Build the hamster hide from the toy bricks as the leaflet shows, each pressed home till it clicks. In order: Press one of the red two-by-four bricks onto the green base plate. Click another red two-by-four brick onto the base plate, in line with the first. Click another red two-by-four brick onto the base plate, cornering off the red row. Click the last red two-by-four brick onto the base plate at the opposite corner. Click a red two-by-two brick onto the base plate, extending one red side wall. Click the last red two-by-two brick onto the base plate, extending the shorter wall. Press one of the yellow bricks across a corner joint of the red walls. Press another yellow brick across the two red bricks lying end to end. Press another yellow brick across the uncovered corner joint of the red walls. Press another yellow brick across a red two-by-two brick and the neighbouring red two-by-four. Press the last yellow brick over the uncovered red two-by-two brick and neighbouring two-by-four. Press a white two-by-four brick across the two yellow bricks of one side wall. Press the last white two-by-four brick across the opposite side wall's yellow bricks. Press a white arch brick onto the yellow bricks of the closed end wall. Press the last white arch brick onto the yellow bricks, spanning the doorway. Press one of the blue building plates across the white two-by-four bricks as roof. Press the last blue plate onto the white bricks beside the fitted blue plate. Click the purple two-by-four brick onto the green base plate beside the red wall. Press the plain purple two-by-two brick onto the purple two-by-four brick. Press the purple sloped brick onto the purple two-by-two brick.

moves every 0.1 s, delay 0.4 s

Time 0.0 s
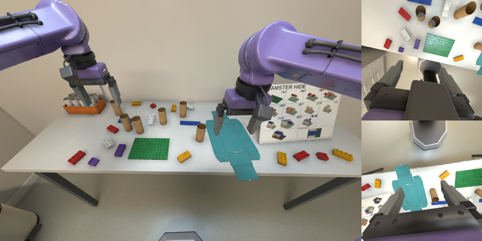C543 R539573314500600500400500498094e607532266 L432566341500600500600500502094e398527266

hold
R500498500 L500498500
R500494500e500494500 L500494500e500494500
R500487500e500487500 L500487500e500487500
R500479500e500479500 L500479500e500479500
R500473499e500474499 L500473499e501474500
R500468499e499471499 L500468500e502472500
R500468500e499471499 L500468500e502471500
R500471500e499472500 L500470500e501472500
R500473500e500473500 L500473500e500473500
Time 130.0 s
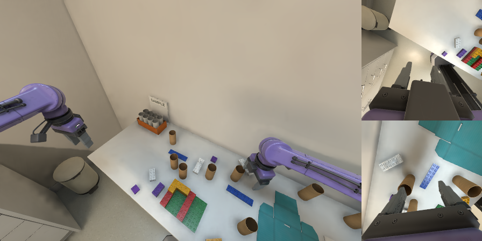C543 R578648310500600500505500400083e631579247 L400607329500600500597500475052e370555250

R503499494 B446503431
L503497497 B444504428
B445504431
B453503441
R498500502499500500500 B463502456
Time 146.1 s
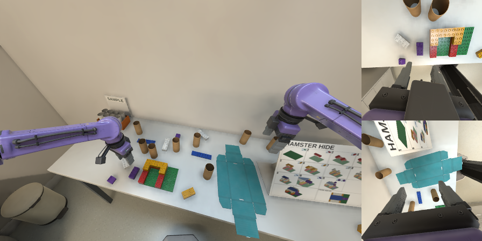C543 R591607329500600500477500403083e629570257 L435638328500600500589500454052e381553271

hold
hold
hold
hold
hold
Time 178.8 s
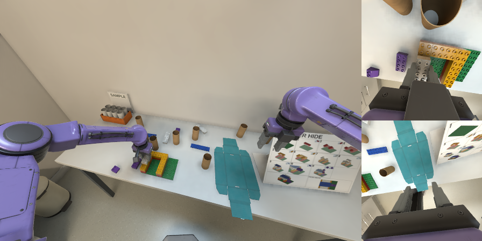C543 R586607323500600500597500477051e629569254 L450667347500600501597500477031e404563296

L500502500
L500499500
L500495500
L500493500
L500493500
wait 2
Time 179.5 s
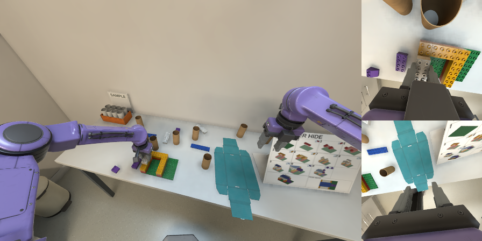C543 R586607323500600500597500477051e630569254 L450667347500600501597500477031e404563296

hold
hold
hold
hold
hold
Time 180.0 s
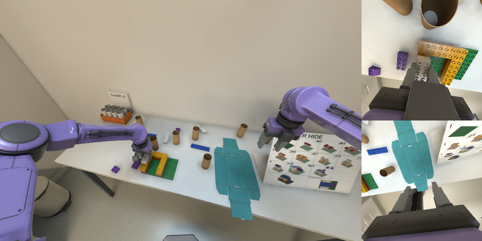C543 R586607323500600500597500477051e630569254 L450665347500600500597500477031e404562295

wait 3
L500502499
L500504499
L500505499
L500504500
L500504500
L500504500
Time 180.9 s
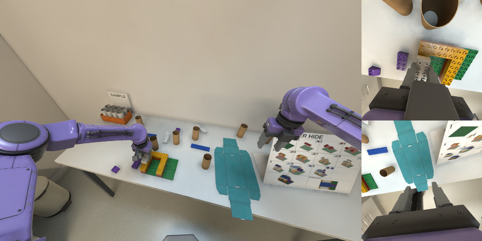C543 R586607323500600500597500477051e630569254 L450665347500600500597500477031e404562295

L500507500
L500509500
L500513500
L499516500
L499517500
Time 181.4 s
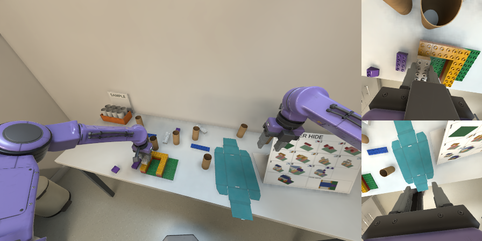C543 R586607323500600500597500477051e630569254 L450667347500600500597500477031e404563296

L499516500
L499512500
L499507500e498505500
L499506500
hold
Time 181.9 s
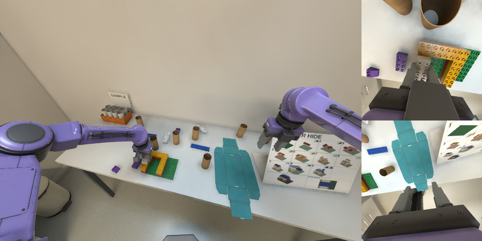C543 R586607324500600500597500477051e629569255 L450667349500600501597500477031e405564298

hold
hold
hold
L500502500
L500499500
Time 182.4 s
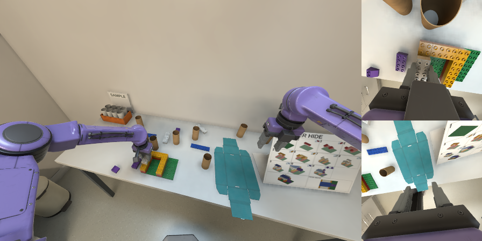C543 R586607323500600500597500477051e630569254 L450667347500600501597500477031e404563296

L500495500
L500493500
L500493500
L500496499
hold
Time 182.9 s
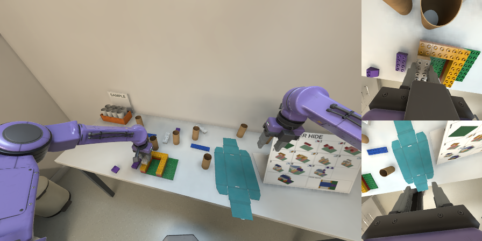C543 R586607323500600499597500477051e630569254 L450667347500600500597500477031e404563295

hold
hold
hold
hold
hold
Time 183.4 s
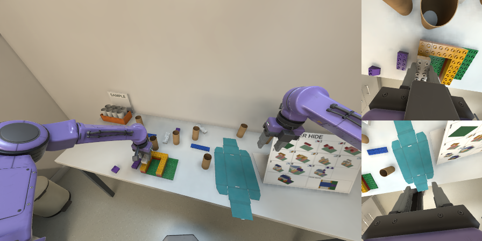C543 R586607323500600500597500477051e630569254 L450665347500600500597500477031e404562295

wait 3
L500502500
L499505500
hold
L499505501
L500503501
L500504500
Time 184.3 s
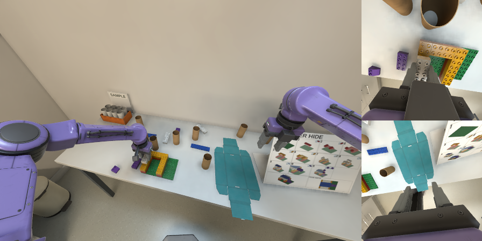C543 R586607323500600500597500477051e630569254 L450665347500600500597500477031e404562295

L501506499
L500509499
L500512500
L500516500
hold
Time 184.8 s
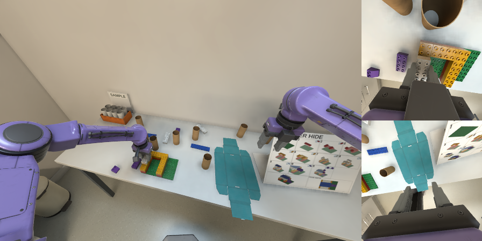C543 R586607323500600500597500477051e630569254 L450667347500600500597500477031e404563296

hold
L500507499
L500503499
L500502499
hold
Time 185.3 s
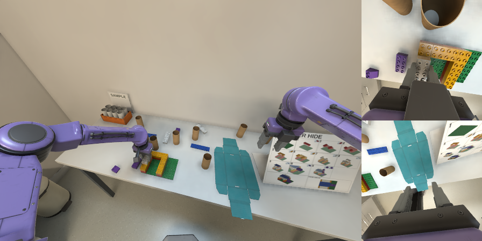C543 R586607324500600500597500477051e629569255 L450668348500600501597500477031e405564297

hold
hold
hold
L500501500499500500521
L500499500e498503500
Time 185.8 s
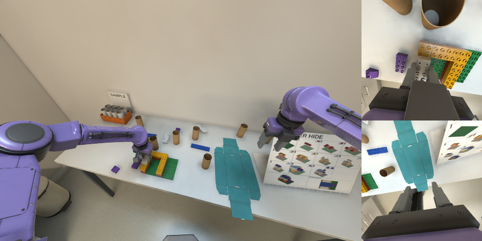C543 R586607323500600500597500477051e630569254 L450668347500600501597500477031e405563296

L500494501499502500500
L501487503500504500500
L504476506500510500500
L506467510500515500500
L510462515500522500500
L512461520500528500500e504496501
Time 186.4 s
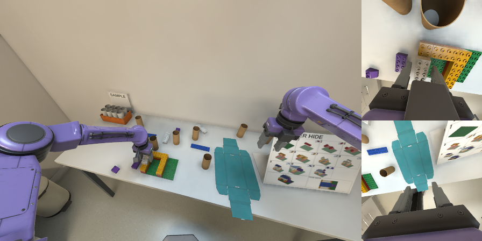C543 R586607323500600500597500477051e630569254 L450668347500600500597500477052e405564296

L514466522500533500500
L515471522500536500500
L516477520500537500500
L516481519500537500500
L516484516500537500500e513509508
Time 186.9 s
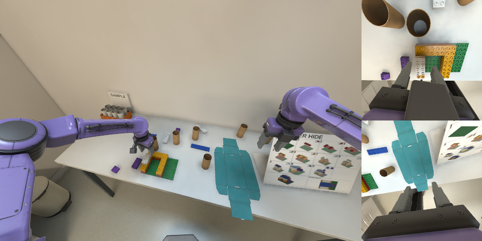C543 R586607323500600500597500477051e630569254 L453655352500600500589500454052e405560295

L515486514500537500500e512509507
L515486510500537500500e510509506
L515486507500537500500
L515486503500537500500
L514487500500537500500
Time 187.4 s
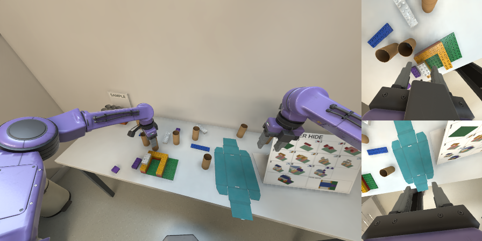C543 R586607323500600500597500477051e630569254 L459645360500600500553500415052e410562298

L513487497500537500500
L512486493501537500500e498502500
L511486489501537500500
L510486486500537500500
L509486483500537500500
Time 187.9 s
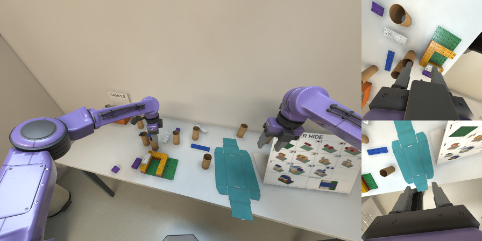C543 R586607323500600500597500477051e630569254 L466638363500600500500500400052e414564300

L508486480500537500500
L507487477500537500500e487500495
L506487475499537500500e487501495
L505487473499537500500e485503494
L504487472499537500500
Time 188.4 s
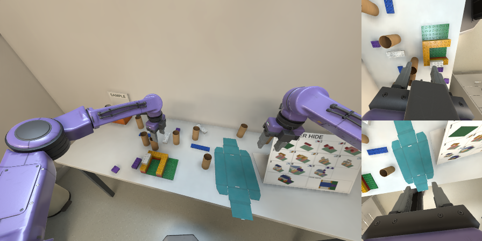C543 R586607323500600499597500477051e630569254 L470633359500600500448500415052e413564299

L504488472500534500500
L503489475500530500500
L502491481500522500500
L501494487499515500500
L500497493499508500500
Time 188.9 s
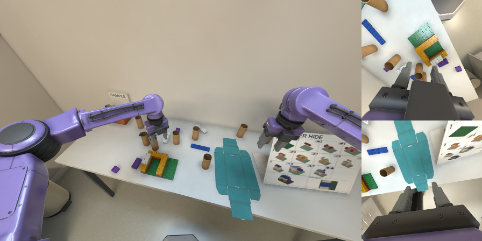C543 R586607323500600499597500477051e630569254 L473627348500600500411500455052e407564297

hold
hold
hold
B500500498
B500500491
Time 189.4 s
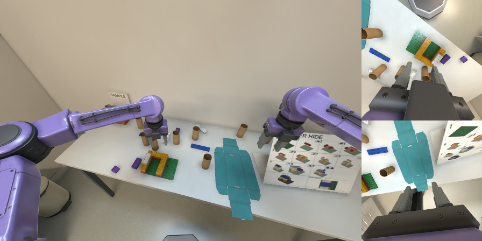C543 R586607323500600500597500477051e630569254 L474623340500600500401500486052e403563295

B500500479
L501500500 B500500466
R502500499 B500500456
B500500447
L502500500 B500500438
R501500499 B500500430
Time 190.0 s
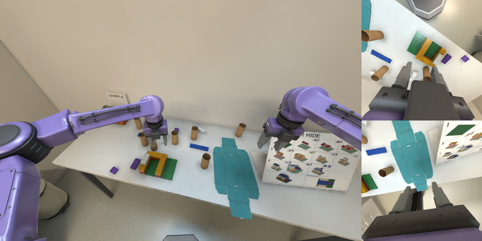C543 R586607323500600499597500477051e630569254 L474623340500600500401500486052e404563295

B500500424
B500500419
B500500415
B500500413
B500500413
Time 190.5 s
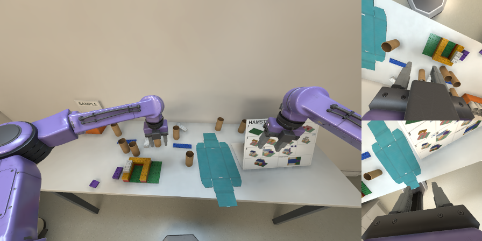C543 R586607323500600499597500477051e630569254 L474624340500600500401500486052e404563295

B500500414
B500500417
B500500422
B500500428
B500500435
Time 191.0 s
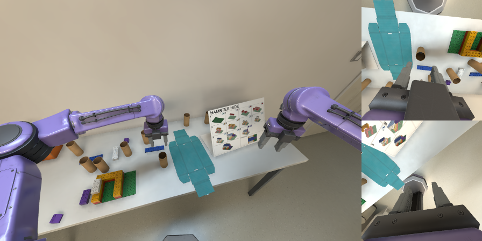C543 R586607323500600499597500477051e630569253 L474624340500600500401500486052e404563295

B500500443
B500500453
B500500463
R498500500 L498500500 B500500474
B500500486
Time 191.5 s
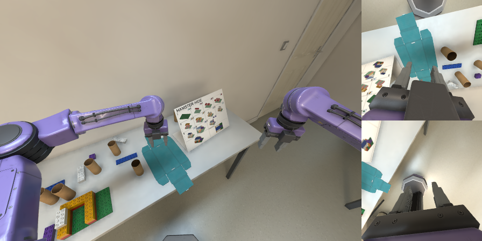C543 R586607323500600500597500477051e630569253 L474624340500600500401500486052e404563295

R497500501 B503500493
L498500500 B511500492
B523500483
R501501503 B536499472
L502502504 B547498463
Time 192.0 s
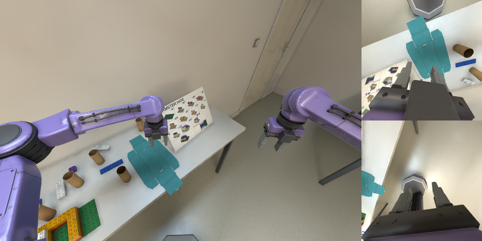C543 R586607323500600500597500477051e629569254 L474623340500600500401500486052e403563295

R503502504 B556498456
R502501502500500500500 B563497452
R501500500 B569497447
L501500500 B571496444
B571496446
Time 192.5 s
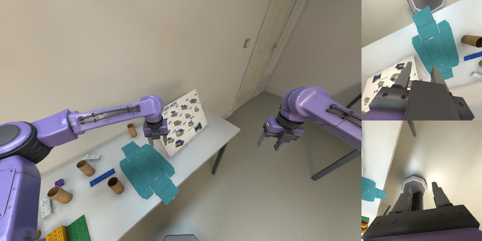C543 R586607324500600500597500477051e631569256 L474623341500600500401500486052e405563300

B568497447
B563497453
B555498457
B546498464
L499498497 B535499474
